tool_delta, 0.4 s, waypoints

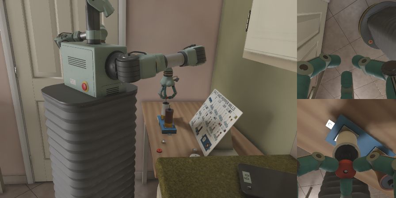R 134 435 1290, 0 100 0, 18 0 -98, 23, tips 0 -21 132, 17 9 132, -17 9 132. L -305 279 1400, 0 100 0, 76 0 -64, 21, tips 0 18 146, 16 -9 146, -16 -9 146. Base. Camera 605, 1 33 95, 100 -4 0

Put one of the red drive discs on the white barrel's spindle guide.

R500500513500501500485t500504498i493497496m507496496 L500501500500500500499t500500500i500500500m500500500 B500500501
